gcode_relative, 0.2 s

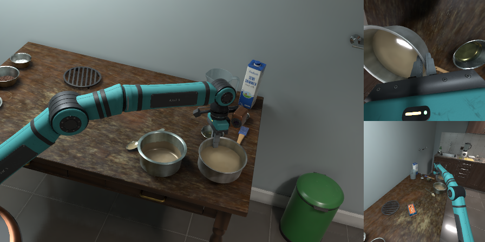R 1021 -267 93, -4 -15 -99, 29 95 -15, 10. Camera 140 -1178 1172, 48 62 -62, 84 -52 13

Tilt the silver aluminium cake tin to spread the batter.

G91 G1 X-0.3 Y0.0 Z6.4 A0.0 B0.0 C0.0 S0.1
